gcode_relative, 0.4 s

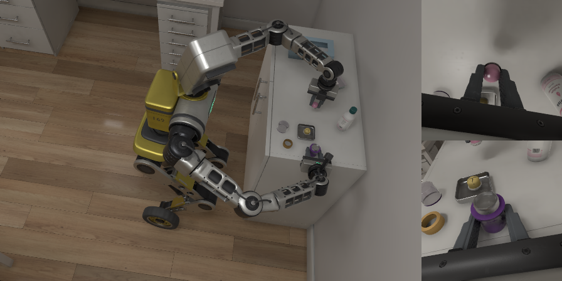R 547 38 16, -7 92 -39, 100 8 0, 38. L 518 242 69, 0 0 -100, 100 -9 0, 24. Base. Camera 235 -791 1289, -7 51 -86, 97 25 7

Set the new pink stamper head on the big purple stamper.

T1 G91 G1 X0.0 Y0.0 Z0.0 A0.0 B0.0 C0.0 S0.5
T2 G91 G1 X10.5 Y-75.9 Z24.5 A0.2 B0.2 C7.5 S19.3
